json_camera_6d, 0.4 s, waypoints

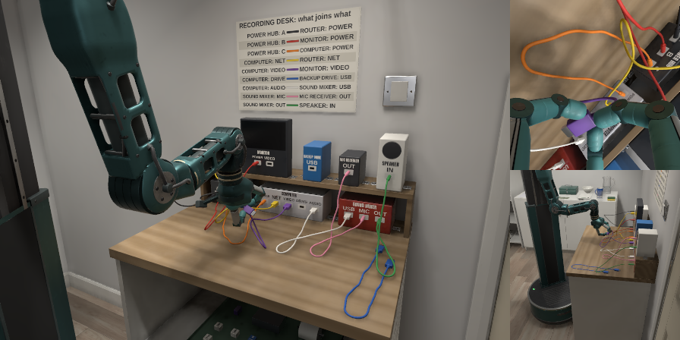R -29 107 931, 20 49 85, 15 -87 47, 15, tips 0 -20 137, 7 4 131, -17 10 137. Base. Camera 430, -2 -97 -26
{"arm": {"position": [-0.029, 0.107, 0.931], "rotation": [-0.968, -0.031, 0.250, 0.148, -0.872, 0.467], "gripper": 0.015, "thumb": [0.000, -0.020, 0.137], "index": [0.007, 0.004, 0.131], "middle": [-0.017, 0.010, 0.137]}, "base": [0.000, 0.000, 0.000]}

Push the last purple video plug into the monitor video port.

{"arm": {"position": [-0.035, 0.094, 0.938], "rotation": [-0.980, 0.196, 0.036, -0.153, -0.856, 0.494], "gripper": 0.000, "thumb": [0.000, -0.011, 0.132], "index": [0.007, 0.004, 0.131], "middle": [-0.006, 0.003, 0.130]}, "base": [0.000, 0.000, 0.000]}
